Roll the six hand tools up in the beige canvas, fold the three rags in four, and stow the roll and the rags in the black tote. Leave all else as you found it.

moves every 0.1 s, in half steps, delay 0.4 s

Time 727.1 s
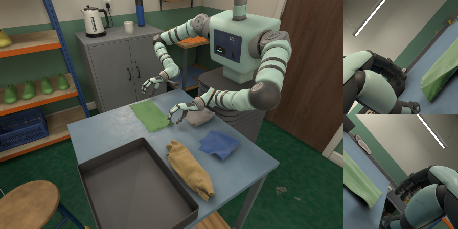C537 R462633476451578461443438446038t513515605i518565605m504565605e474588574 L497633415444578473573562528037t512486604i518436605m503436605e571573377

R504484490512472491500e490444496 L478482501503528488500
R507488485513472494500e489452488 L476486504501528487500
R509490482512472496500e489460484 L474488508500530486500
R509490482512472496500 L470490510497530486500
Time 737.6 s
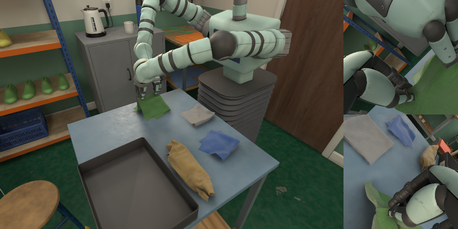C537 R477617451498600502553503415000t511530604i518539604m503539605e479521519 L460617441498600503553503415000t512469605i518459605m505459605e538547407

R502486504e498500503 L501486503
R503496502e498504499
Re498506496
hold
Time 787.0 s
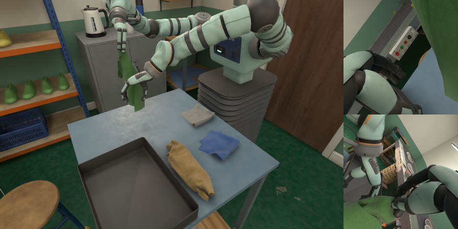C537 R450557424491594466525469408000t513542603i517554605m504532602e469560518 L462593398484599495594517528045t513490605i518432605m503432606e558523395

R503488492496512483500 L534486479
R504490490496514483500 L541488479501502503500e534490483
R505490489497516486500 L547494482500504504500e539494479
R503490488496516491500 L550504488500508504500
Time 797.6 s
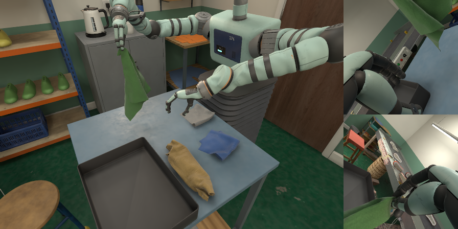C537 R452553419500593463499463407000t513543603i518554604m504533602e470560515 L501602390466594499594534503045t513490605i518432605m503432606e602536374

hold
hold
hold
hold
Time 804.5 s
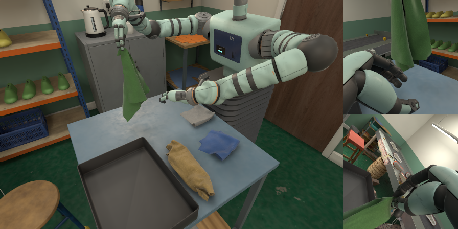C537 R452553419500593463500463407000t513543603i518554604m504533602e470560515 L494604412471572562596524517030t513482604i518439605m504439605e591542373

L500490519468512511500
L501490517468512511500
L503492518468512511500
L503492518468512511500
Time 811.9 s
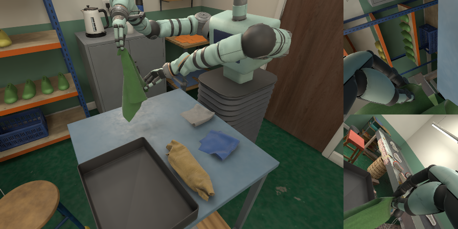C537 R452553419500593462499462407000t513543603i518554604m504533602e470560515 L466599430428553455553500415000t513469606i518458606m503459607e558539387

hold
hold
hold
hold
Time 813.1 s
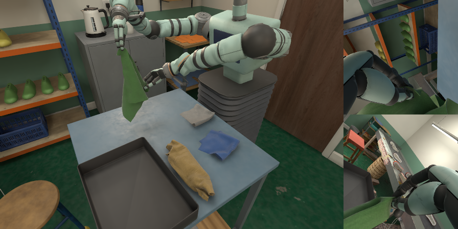C537 R452553419500593462499462407000t513543603i518554604m504533602e470560515 L466599430428553455553500415000t513466605i518460605m503461606e558539387

hold
hold
hold
R499500509 L503494495501500498500
R494504517502500501500 L506492490502500497500
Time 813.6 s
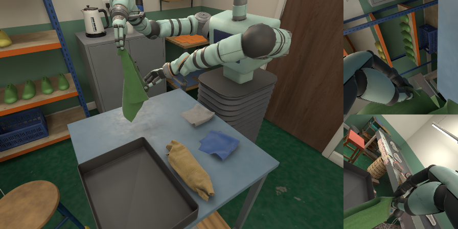C537 R452553419500593462499462407000t513543603i518554605m504533602e470560515 L466599430428553455553500415000t513466605i518460605m503461606e558539387

R489508526 L509490482503500495500
R486514534502502501500 L511488474504498493500
R483516539503502499500 L513486468504498493500
R480518544503502499500 L515484465504500493500
R480520544503504499500 L513484463505500491500
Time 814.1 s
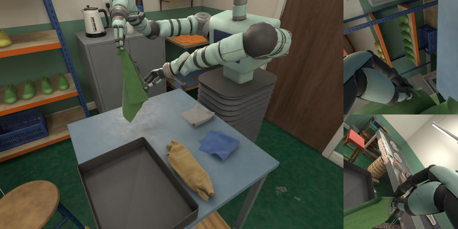C537 R451554421500593463500463407000t513543603i518554604m504533602e470561516 L467599429428554456552500415000t513466605i518460605m503461606e559538387

R479522541503504499500 L509480466505500489500
R479524538504504500500 L501476468503502488500
R480528537504506500500 L493470470503502488500
R482532533506508499500 L486466473502502485500
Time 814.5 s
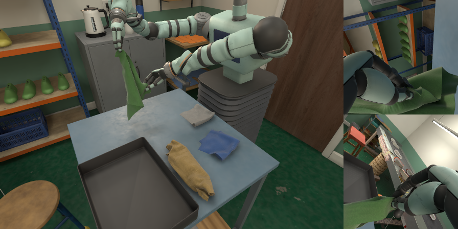C537 R447558429499593464498464407000t513543603i518554604m504533602e467565524 L469597422432559457553500415000t513466605i518460605m503461606e565533385

R481532531506508499500 L481462474501502484500
R482534529507510500500 L475458475501502484500
R482534529507510500500 L475456475501500484500
R484532526506508499500 L479458477500500486500e466470566
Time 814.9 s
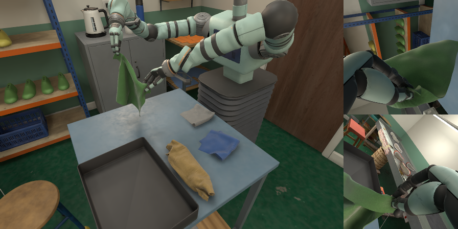C537 R442564437498594467495467406000t513543603i518554605m504533602e466569531 L470592415436566460552498414000t513466605i518460605m503461606e567524389

R487526520504508500500 L481464481500502488500e474494534
R492520514504506500500 L486474484501502491500e480506513
R496512510 L494484487500500493500e485510505
L500492493
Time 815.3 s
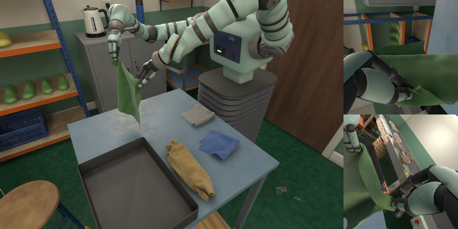C537 R437573444496596472488472405000t513543603i518554605m504533602e465572537 L464584409444574462550493414000t513466605i518460605m503460606e561509406

hold
hold
hold
hold
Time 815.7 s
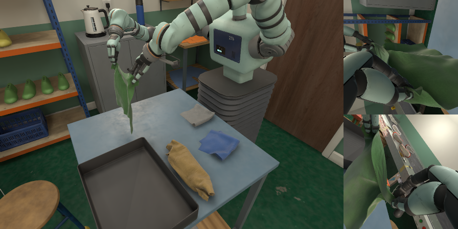C537 R435578447495597474484474405000t514543603i518555605m504533602e466574540 L461578405450578463548489413000t513466605i518460605m503460606e557508410

R502498501
hold
hold
hold
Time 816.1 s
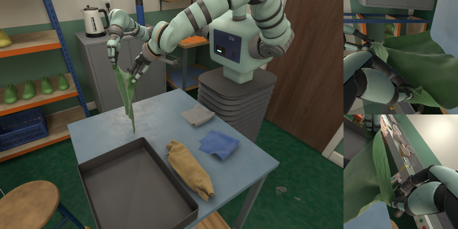C537 R435578447495597474484474405000t514543603i518555605m504533602e465575540 L461578405450578462548489413000t513466605i518460605m503460606e557508410

hold
hold
hold
hold
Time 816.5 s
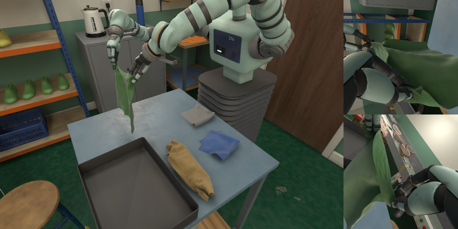C537 R434578447496597474484474405000t514543603i518555605m504533602e465575540 L461578405450578462548489413000t513466605i518460605m503460606e557508410

hold
hold
hold
hold
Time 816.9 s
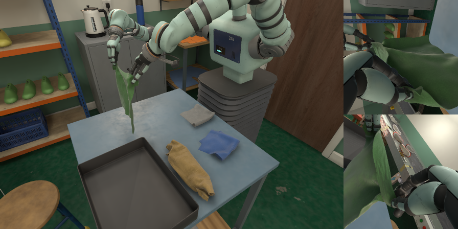C537 R434578447496597474484474405000t514543603i518555605m504533602e465575540 L461578405450578462548489413000t513466605i518460605m503460606e557508410

hold
hold
hold
hold
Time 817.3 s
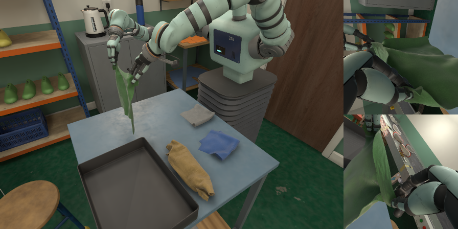C537 R434578447496597474484474405000t514543603i518555605m504533602e465575540 L461578405450578462548489413000t513466605i518460605m503460606e557508410

hold
hold
hold
hold
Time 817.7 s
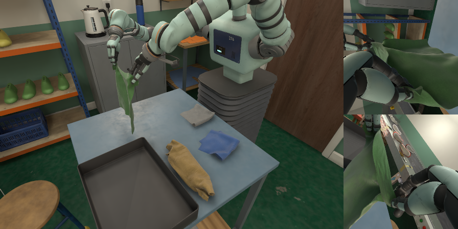C537 R434578447496597474484474405000t514543603i518555605m504533602e465575540 L461578405450578462548489413000t513466605i518460605m503460606e557508410

hold
hold
hold
R499504497500502500500 L499504497
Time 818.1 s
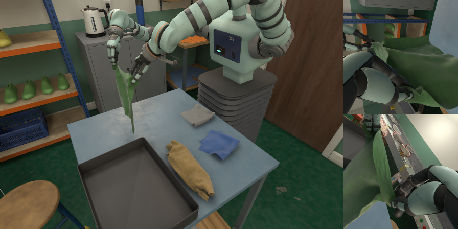C537 R434578447496597474484474405000t514543603i518555605m504533602e465575540 L461578405450578462548489413000t513466605i518460605m503460606e557508410

R494514494497504501500 L495512492
R489520491 L490520489
R487524490496502502500 L489524488
R490526494494504501500 L492526490
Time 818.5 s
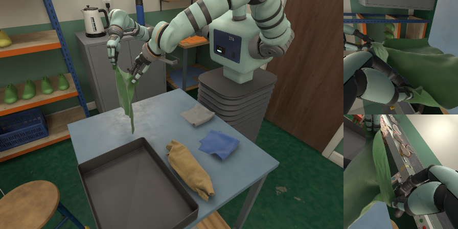C537 R434578447496597474484474405000t514543603i518555605m504533602e465575540 L461578405450578462548489413000t513466605i518460605m503460606e557508410

R497524498494504501500 L497524493
R503520502494502501500 L504520498
R510520506494502501500t500510496i500491498 L512520503
R517520511496502502500t501513494i500489497m500499500 L518518509
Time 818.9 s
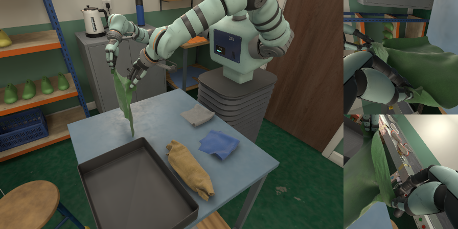C537 R432583445495596473482472406000t514543603i518555605m504533602e466578539 L458583403450578462548489413000t513466605i518460605m503460606e554512409

R520518513496502502500t501515492i499487496m500498499 L521520511
R522518514497502501500t501518490i499485495m500497498 L523520512
R524520515497502501500t502520489i499484494m500497498 L525518513
R526520516497502501500t502522487i499482493m500496498 L525518513
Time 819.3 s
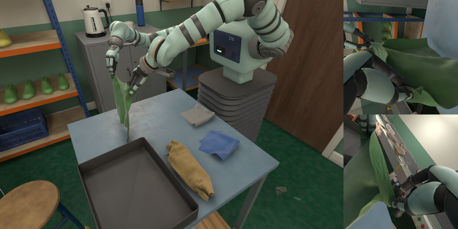C537 R432589445493595469480468407000t514543603i518555605m504533602e467583541 L458589402450578462548489413000t513466605i518460605m503460606e553515406

R526518516496502500500 L525520513
R524518515494502501500t502522487 L525518513
R524520515 L524518515
R524520515497502501500 L524518515
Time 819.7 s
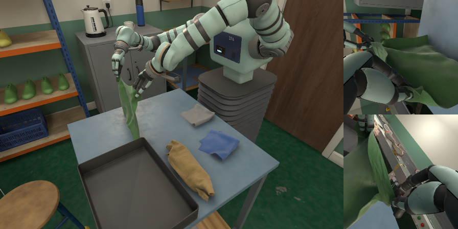C537 R436594448492594466479465409000t514544603i518555605m504532601e469589546 L463594405450578462548489413000t513466605i518460605m503460606e556515404

R524518515497502501500 L525518513
R524518515497502501500 L525518513
R524518515497502501500t501516492i499487496m500501500 L525518513
R524518515496502500500t501517491i499486495 L525520513
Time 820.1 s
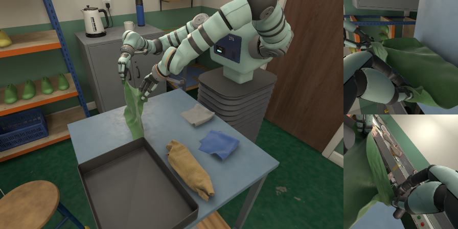C537 R441599451490593464477462410000t514544603i518555605m504530601e472595551 L467599408450578462548489413000t513466605i518460605m503460606e558516401

R524520515494500501500t502520489i499484494m500499499 L525520513
R524520515496500502500t501518490i499485495e526536511 L524518515
R524518515497502501500t502519489i499484494e530542505 L524518515
R524518515497502501500t500513493i499488496m500501500e529536506 L525518513
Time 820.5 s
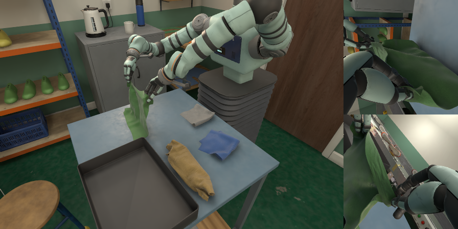C537 R446603454489592462476460411000t514544603i518555605m504531601e475600556 L472603411450578462548489413000t513466605i518460605m503460606e560518397

R524520515497502501500t500507497i499492498m500502502e531536507 L525518513
R524518515497502501500e533538504 L525518513
R526518516497502501500e532534506 L525518513499500502500
R526518516497502501500e534532507 L524516515
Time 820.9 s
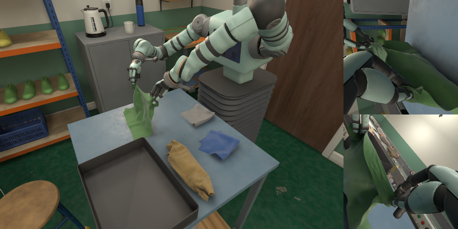C537 R451608457488590459475457413000t514545603i518555605m504531601e481608559 L477608414450578462548489413000t513466605i518460605m503460606e561521394

R524518515497502501500e538534503 L524518515
R524518515497502501500e536530506 L525518513
R526518516497502501500e533524511 L525518513
R526516516e536526506 L524516515501500503500
